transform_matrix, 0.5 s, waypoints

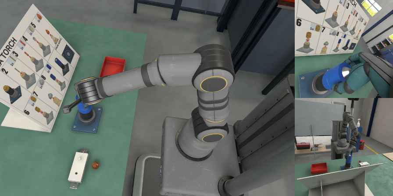R 491 -71 143, 0 0 -100, 53 -85 0, 45, tips 12 10 104, 18 68 105, 3 68 105. Base. Camera 304 345 815, -5 -57 -82, -99 -9 12
matrix: 0.848 0.531 -0.002 0.491 0.531 -0.848 0.001 -0.071 -0.001 -0.002 -1.000 0.143; gripper: 0.045; thumb: 0.012 0.010 0.104; index: 0.018 0.068 0.105; middle: 0.003 0.068 0.105
base: 0.000 0.000 0.000

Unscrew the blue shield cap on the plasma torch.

matrix: 0.186 0.983 -0.006 0.489 0.983 -0.186 -0.003 -0.070 -0.004 -0.005 -1.000 0.143; gripper: 0.030; thumb: 0.013 0.031 0.101; index: 0.017 0.053 0.103; middle: 0.004 0.059 0.104
